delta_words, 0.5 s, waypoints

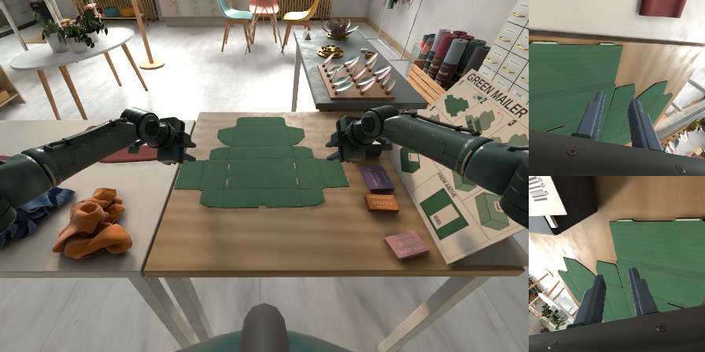R 193 464 601, -27 80 54, 2 57 -82, 30. L -210 460 593, 25 79 56, -3 -58 82, 30. Base. Head 0 43. Camera 529, 0 68 73, 100 0 0

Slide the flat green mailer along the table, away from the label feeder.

R right 2 down 46 away 8 tipaway 0 L left 4 down 49 away 9 B500500500 E502500
